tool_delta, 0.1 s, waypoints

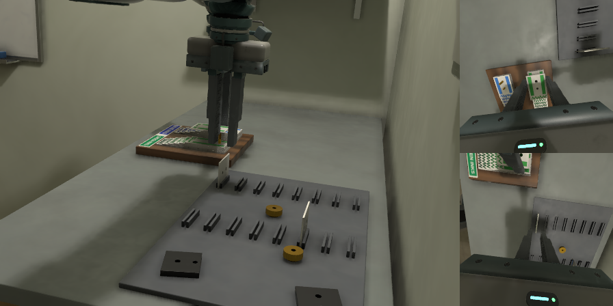R 2 236 837, -1 100 2, 96 1 -29, 22. L -8 263 1028, 0 100 0, -26 0 -96, 50. Base. Camera 338, 2 30 95, 100 -6 0

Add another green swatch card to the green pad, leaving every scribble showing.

R500501517499499498500 L501501500500500500495 B500501500
